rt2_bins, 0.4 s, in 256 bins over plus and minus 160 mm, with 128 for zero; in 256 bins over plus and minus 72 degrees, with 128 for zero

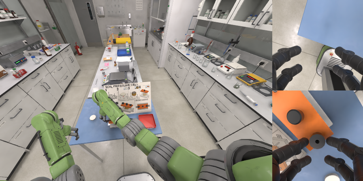R 541 170 98, 0 0 -100, -78 62 0, 29, tips 18 -22 146, 18 23 146, -18 19 145, -18 -20 145. L 400 408 108, 0 0 -100, 33 -94 0, 56, tips 18 37 147, 18 -36 146, -18 -36 146, -18 36 146. Base. Camera 117 -8 774, 73 -9 -68, -12 -99 0

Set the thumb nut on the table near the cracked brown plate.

0 133 117 127 128 128 39 211 128 131 129 128 125 129 128 126 129 128 131 129 128 128 128 128 128 128 140 128 128 128 128 128 128 128 128 128 128 128 128 128 128 128
